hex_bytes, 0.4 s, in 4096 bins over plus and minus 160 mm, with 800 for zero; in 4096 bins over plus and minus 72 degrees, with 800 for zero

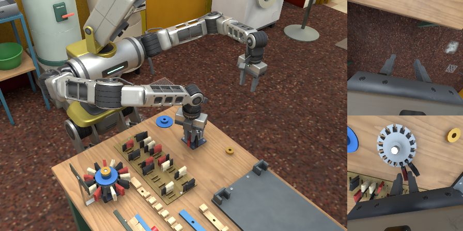R 84 926 905, 0 100 0, 93 0 -36, 15. L 326 824 1113, 0 100 0, -62 0 79, 50. Base. Camera 1010, 2 67 74, 100 -2 0

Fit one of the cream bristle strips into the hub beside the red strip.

6BC78161C8007FF8ADD558008008008008008008C9800800800
